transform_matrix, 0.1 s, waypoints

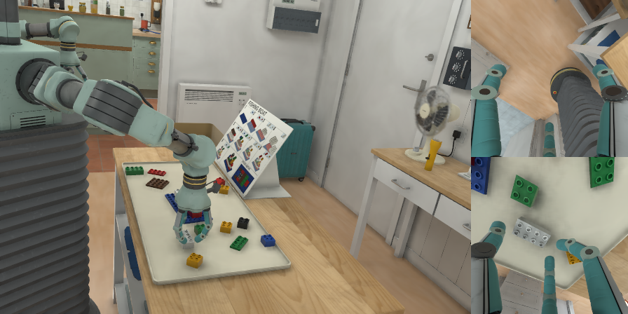R 219 -577 52, 0 0 -100, -47 -88 0, 67, tips 0 -83 146, 19 11 148, -18 11 148. L 416 407 230, 0 0 -100, 71 -71 0, 142, tips 0 82 147, 71 -41 147, -71 -41 147. Base. Camera -472 -1247 648, 73 58 -35, 65 -75 12
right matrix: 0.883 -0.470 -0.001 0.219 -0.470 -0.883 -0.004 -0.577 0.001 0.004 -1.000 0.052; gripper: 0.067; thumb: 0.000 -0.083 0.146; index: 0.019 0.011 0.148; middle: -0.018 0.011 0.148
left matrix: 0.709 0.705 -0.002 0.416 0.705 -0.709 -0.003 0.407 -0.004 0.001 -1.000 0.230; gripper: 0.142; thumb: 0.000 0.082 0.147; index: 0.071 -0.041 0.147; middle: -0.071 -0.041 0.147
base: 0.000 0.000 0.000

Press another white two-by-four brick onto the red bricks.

right matrix: 0.883 -0.470 -0.001 0.219 -0.470 -0.883 -0.004 -0.578 0.001 0.004 -1.000 0.050; gripper: 0.058; thumb: 0.000 -0.085 0.146; index: 0.012 0.006 0.146; middle: -0.012 0.007 0.146
left matrix: 0.709 0.705 -0.002 0.416 0.705 -0.709 -0.004 0.407 -0.004 0.002 -1.000 0.230
